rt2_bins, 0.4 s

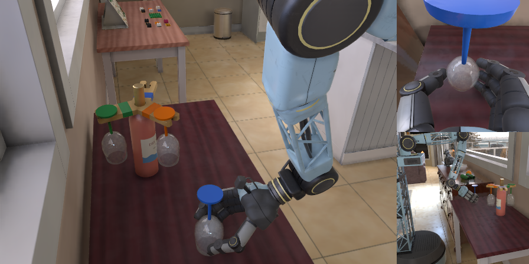R 631 -100 50, 81 0 -59, 0 -100 0, 67, tips 0 -46 176, 30 37 178, 0 44 178, -30 38 178. Camera 742 450 695, -12 -83 -54, -99 14 0

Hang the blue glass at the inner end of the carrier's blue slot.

0 125 109 151 128 128 131 168 128 129 128 128 127 128 128 127 128 128 127 127
